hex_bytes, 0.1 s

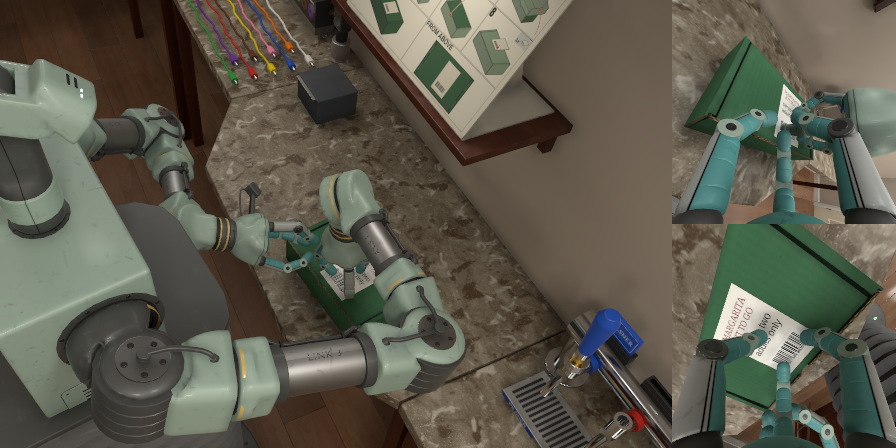R 87 990 686, 8 100 6, -82 9 -56, 43, tips 0 -30 147, 26 14 146, -26 14 146. L 10 959 729, 91 37 18, 37 -93 7, 19, tips 0 18 147, 15 -9 147, -15 -9 147. Base. Camera 1075, 5 77 63, 100 -7 0

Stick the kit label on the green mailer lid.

8077F17A17F28058007788007E08068398227FC7CC8227FC87481580A800800800A4580084F8008467D68007BA7D6800800800800
